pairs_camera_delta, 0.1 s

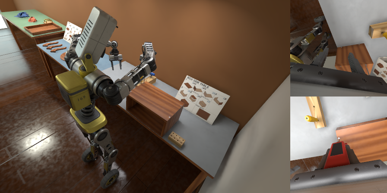R 5 -234 1289, -8 73 68, 77 47 -42, 42. L -257 -256 1363, 4 92 39, 93 -18 32, 60. Base. Camera 1780, 9 -74 -66

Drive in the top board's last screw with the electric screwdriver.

R: position x=-1 y=+10 z=+10 rotation rx=-0.5 ry=+1.2 rz=+1.8 grip=-10 | L: position x=+1 y=+0 z=+2 rotation rx=-0.1 ry=-0.1 rz=+0.1 | base forward=+0 left=+0 turn_left=+0.0
